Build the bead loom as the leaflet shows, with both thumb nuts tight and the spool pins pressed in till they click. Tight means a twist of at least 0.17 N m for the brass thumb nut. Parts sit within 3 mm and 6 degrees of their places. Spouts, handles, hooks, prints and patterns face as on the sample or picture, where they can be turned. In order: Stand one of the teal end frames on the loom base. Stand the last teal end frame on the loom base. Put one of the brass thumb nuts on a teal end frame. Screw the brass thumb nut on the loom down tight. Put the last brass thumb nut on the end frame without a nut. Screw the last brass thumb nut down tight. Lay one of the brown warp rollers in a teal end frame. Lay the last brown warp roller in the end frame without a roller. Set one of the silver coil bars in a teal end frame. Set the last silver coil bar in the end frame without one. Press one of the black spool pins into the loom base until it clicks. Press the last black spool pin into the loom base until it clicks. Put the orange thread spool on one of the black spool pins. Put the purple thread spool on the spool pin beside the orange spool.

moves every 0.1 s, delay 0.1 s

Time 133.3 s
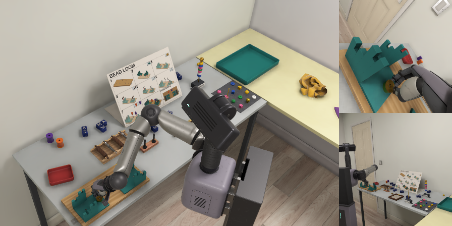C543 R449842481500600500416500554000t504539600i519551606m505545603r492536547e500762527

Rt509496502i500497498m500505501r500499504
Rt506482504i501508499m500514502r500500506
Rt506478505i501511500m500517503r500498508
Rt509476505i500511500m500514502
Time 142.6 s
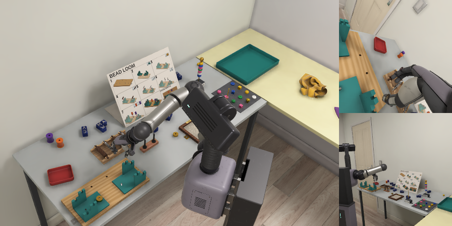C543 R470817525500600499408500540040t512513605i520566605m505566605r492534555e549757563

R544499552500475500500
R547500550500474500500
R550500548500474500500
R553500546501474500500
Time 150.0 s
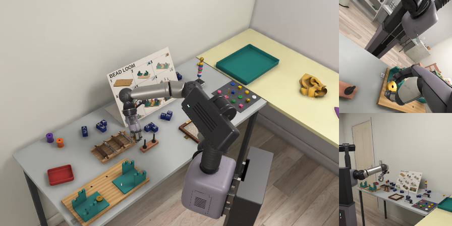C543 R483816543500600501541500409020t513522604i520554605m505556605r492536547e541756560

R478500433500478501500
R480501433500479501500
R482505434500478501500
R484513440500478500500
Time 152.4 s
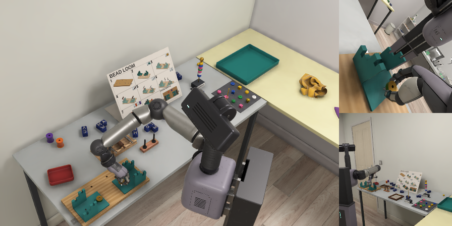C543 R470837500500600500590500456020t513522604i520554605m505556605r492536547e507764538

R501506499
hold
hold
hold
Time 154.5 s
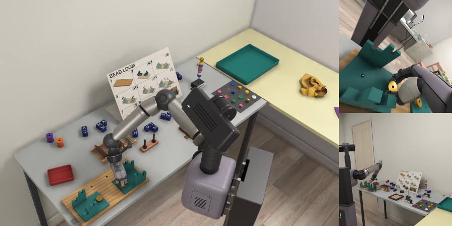C543 R471841500499600501531501405020t513522604i520554605m505555605r492536547e516755545

R500500500499570500500
R500500499499570500500
R500500499499570500500
R500500499500570500500
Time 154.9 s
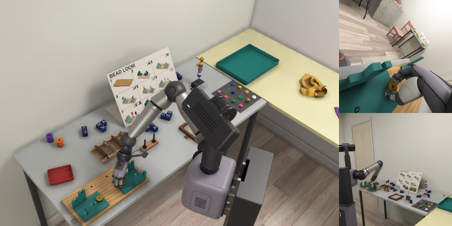C543 R471841500500600500464500407020t512522604i520554605m505556605r492536547e524746548

R500500500500570500500
R500500501501570500500e473472451
R501500502501570500500
R501500502502570500500
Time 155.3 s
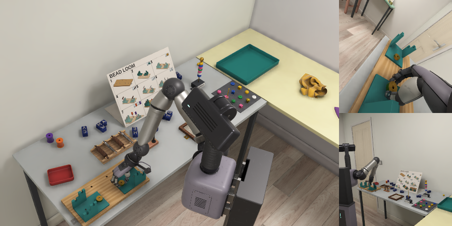C543 R470841499501600499405500468020t512522604i520553605m505555605r492536547e520734536

R501501501502570500500e470493445
R501500501502570500500
R502500501501569500500
R502500500501569500500
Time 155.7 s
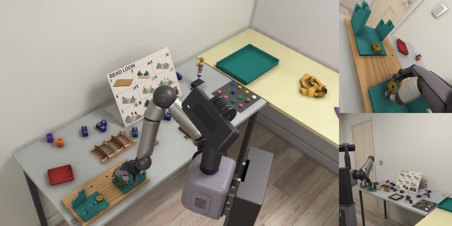C543 R470841500500600499406500535020t513522604i520553605m505555605r492536547e511731518

R502501500500569500500
R502501499500569499500
R502501499499569499500
R502500499499569499500
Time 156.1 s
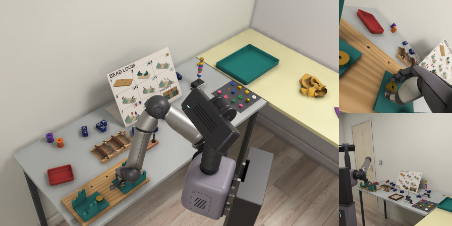C543 R470841500499600500467499594020t513522604i520553605m505555605r492536547e505735509

R502500498500559499500
R502500498500539499500
hold
hold
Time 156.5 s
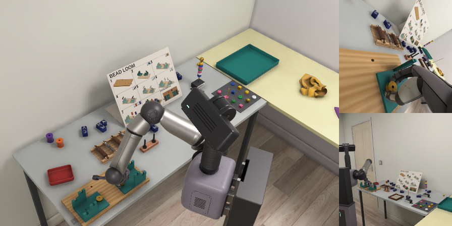C543 R470841500500600500533500594020t513522604i520553605m505556605r492536547e501742509

hold
hold
R501500498500496500500t501509498i499496499
R501500499500490500500t500503499i499498499m500498499
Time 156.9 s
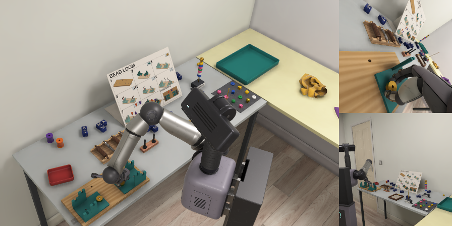C543 R470841500500600500539500592020t514522604i520554605m505556605r492536547e501743509

R501500499500471500500t500499500i500501500m500501500
R501500499500451500500t499498500i500502500m500502500
R501500499500436500500t499497500i500503500m500503500
R501499499500429500500t499496500i500504500m500504500
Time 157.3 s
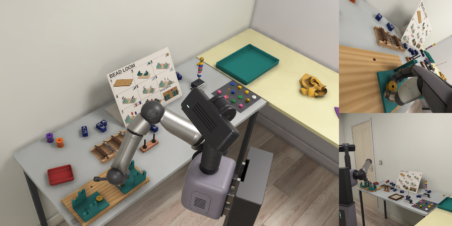C543 R470841500500600500515500599023t514521604i520556605m505557605r492536547e502740509

R501499499500427500500t499495500i500506500m500505500r500499504
R502499499500427500500t499497500
R502499498499427499500t499499500r500500505
R502499497499427499500r500499505
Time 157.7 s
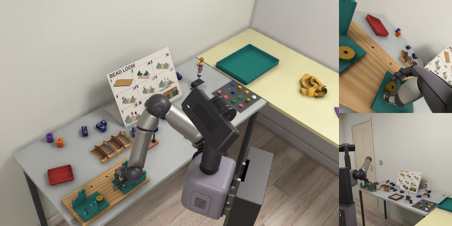C543 R470841500499600501439499579033t513516604i520561605m505562605r492535549e507733511

R502499498500427500500r500499504
R501499498500427500500r500499503e530507558
R501500498500427501500
R501500499500427501500r500500501
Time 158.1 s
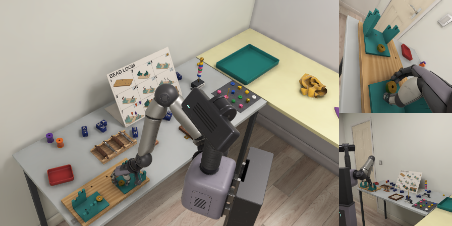C543 R470841500501600500400501510034t513516604i520562605m505563605r492534554e515731525

R501500501500426501500
R501500502501426501500
R500499503501427501500
R500499504501428501500e501547525
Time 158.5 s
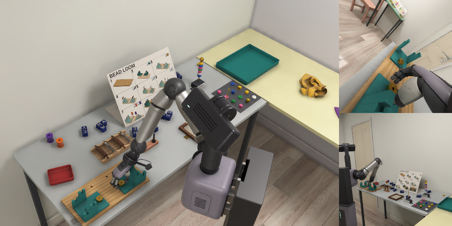C543 R470841499500600499426500433034t513516604i520562605m505563605r492534555e523740543

R500499504500428500500e486541509
R501499502500427500500
R501499499500427499500
R501499499500427499500
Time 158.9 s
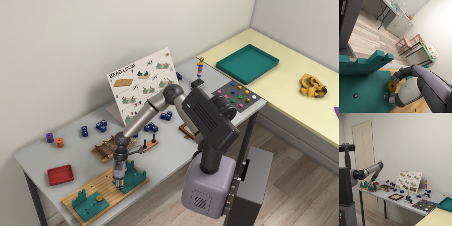C543 R470841500500600501498501400034t513516604i520562605m505563605r492534555e521753549

R501499498499427499500
R501499498499427499500
R501499498500427499500
R501498498500427500500
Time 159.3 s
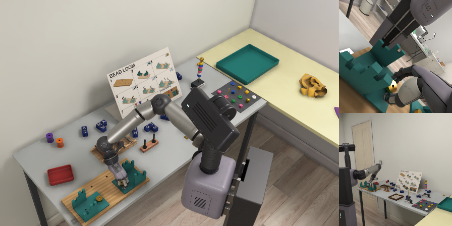C543 R470841500499600500572500431034t513516604i520562605m505563605r492534555e509759539

R501498499500427500500
R501498499500431499500
R501499499501450499500
R500499499501472499500
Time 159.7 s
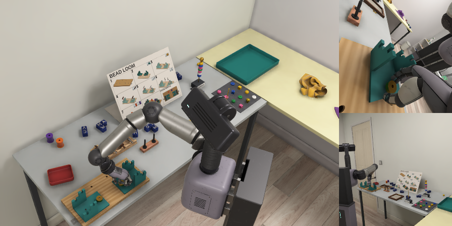C543 R470841500500600499600500506034t513516604i520562605m505563605r492534555e501759527

hold
R500499500500497500500
hold
hold
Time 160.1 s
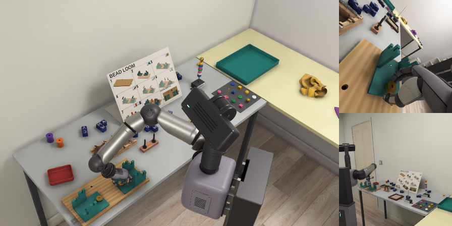C543 R470841500501600500595499530034t513516604i520562605m505563605r492534555e500758524

R501500499500501501500t500505500i500495500m500495500
R501500499500502500500
R501500499500503500500i500495500m500495500
R501500499500504500500t500504500i500494500m500495500
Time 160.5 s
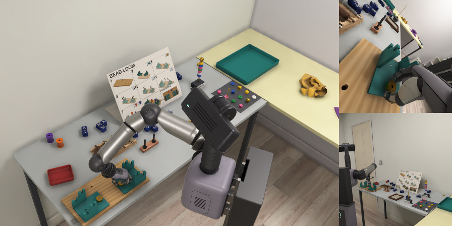C543 R470841500500600500596500529027t513519604i520559605m505559605r492534555e500758524

R500499499500506500500t500504500i500494500m500495500
R500499499500512500500t500499500i500499500m500497500e502505506
R500500499500530500500t500504499i499498499m500499499
R500500500500549500500t501508498i499496498m500497498r500500498
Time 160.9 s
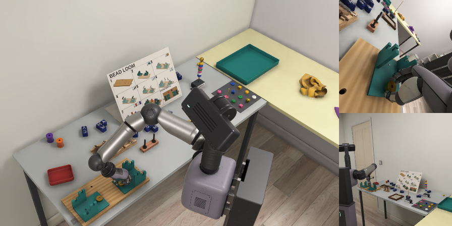C543 R471841500500600500598500520023t512520605i521556606m505556606r492534555e500758525

R500500500500563500500t501510497i499495498
R500499500500570500500t502507498i499496499m500498499r500500497
R501499500500572500500t503508498i499495499m500497499
R501499500500573500500r500500498
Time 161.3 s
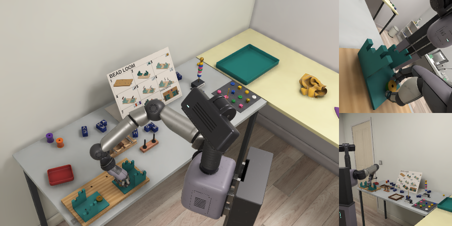C543 R470841500500600500589500454021t511522604i520556605m505555605r492534553e504760533

R501499500500573500500t503510498i499494499m500496499r500500498
R501499500500573500500r500500498
R501499500499573500500i499493498r500500498
R501499499499573500500r500500498
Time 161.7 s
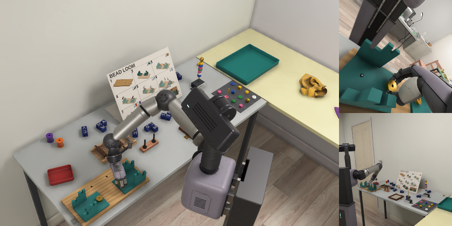C543 R470841500500600501527501404020t512523604i520556606m505555605r492534550e515756545

R501499499499573500500
R501499498499572500500
R501499497499572500500r500501499
R501499498500572500500
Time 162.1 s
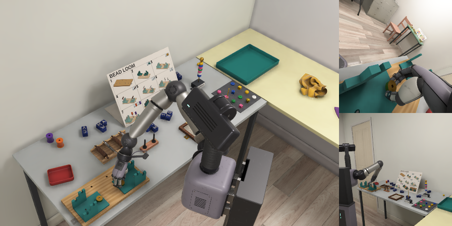C543 R470841500500600500448500414020t512522604i520555605m505554605r492534549e524747549

R501499499500573500500
R502499500501573500500t505512497i499497499r500501499
R502499500502573500500e468475434
R502499500502573500500
